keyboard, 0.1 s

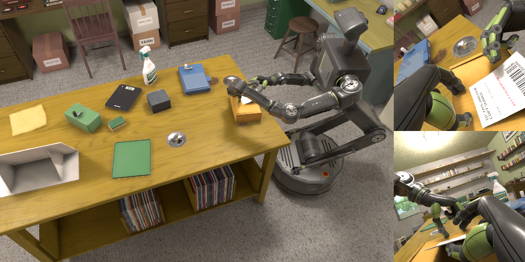R 307 1249 1378, -57 24 -79, -76 -53 39, 32, tips 17 20 124, 23 68 126, 6 67 125, -10 40 65, -22 39 59. L 205 1275 1339, 12 99 5, 27 1 -96, 40, tips 15 -20 125, 23 -74 126, 6 -75 126, -10 -40 66, -21 -39 59. Base. Camera 2125, -2 76 65, 100 3 0

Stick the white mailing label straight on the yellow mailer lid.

R> d7 r11 w17 x4 thumb -1 1 0 L> z2
